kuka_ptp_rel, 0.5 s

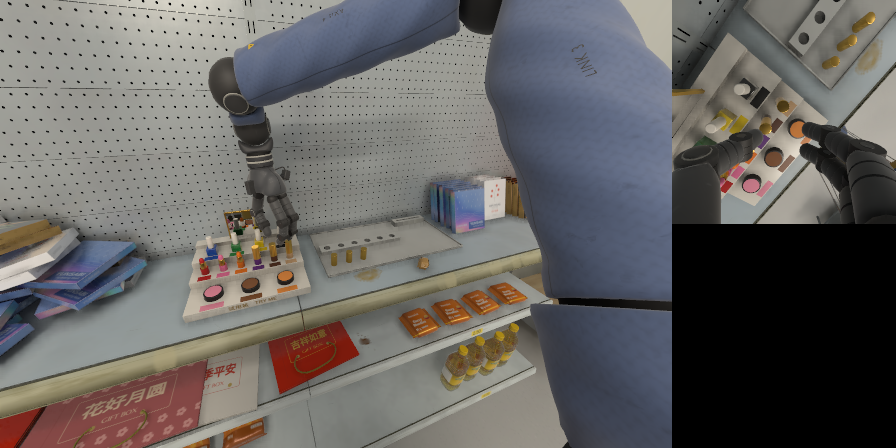R joints 137 17 -122 104 -69 44 -46, 691 -38 143, -9 -6 -99, -81 -58 11, 49, tips 0 -39 177, 15 32 178, -15 32 178. Torso joints 527. Base. Head -18 28. Camera 143 -31 451, 84 -27 -47, -31 -95 0

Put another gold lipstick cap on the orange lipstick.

PTP_REL {A1 3.71, A2 8.51, A3 -5.39, A4 4.65, A5 -1.84, A6 -2.26, A7 -7.12}
GRIP(44.4)
SET_thumb({thumb_x 0.0, thumb_y 0.9, thumb_z -0.6})
